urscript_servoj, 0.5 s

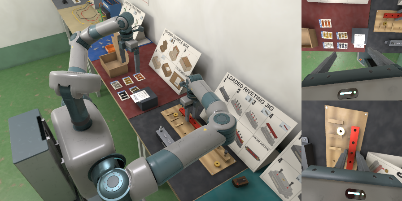R joints 96 4 -98 80 -83 83 -14, 620 80 852, 0 0 -100, 100 -2 0, 36. L joints 119 71 -83 118 116 -115 63, 425 411 1091, 0 0 -100, 16 -99 0, 128. Torso joints 595. Base. Camera 28 -600 1804, 33 66 -68, 87 -49 -4
servoj([1.6724, 0.0700, -1.7163, 1.3945, -1.4494, 1.4521, -0.2426]) # right
rq_move(183) # right
servoj([2.0716, 1.2321, -1.4408, 2.0561, 2.0290, -2.0072, 1.1017]) # left
rq_move(0) # left
set_torso([0.595])
set_base([0.000, 0.000, 0.0000])

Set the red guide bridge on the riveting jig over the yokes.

servoj([1.6653, 0.0681, -1.7201, 1.3927, -1.4555, 1.4455, -0.2427]) # right
set_base([0.000, 0.000, 0.0002])
